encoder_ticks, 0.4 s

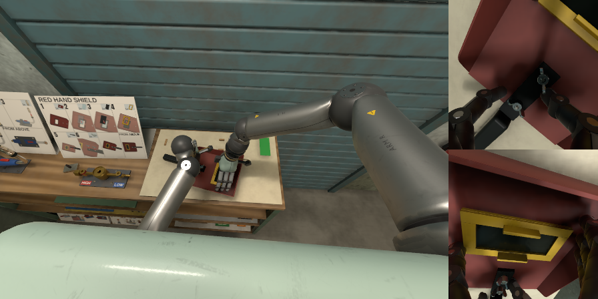R joints 82 6 -126 83 -38 5 -21, 461 46 33, -10 27 -96, -99 -15 6, 126, tips 0 -81 142, 23 74 146, 0 74 147, -23 74 147. L joints 1 3 -21 103 44 -89 -1, 498 166 45, 24 -2 -97, -90 -37 -22, 41, tips 0 31 145, 23 -102 129, 0 -28 147, -23 -102 129. Torso joints 907. Base. Head 4 57. Camera 124 7 770, 54 4 -84, 8 -100 0
2982,2121,611,2987,1613,2108,1814,126,0,-81,142,23,74,146,0,74,147,-23,74,147,2063,2081,1809,3215,2547,1038,2039,41,0,31,145,23,-102,129,0,-28,147,-23,-102,129,907,0,0,2048,2097,2701

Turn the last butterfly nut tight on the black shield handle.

2972,2118,604,2993,1630,2094,1796,120,0,-63,149,23,58,152,0,73,147,-23,74,147,2026,2111,1764,3270,2571,1036,2070,29,0,18,143,23,-102,130,0,-28,147,-23,-102,129,907,0,0,2048,2096,2700
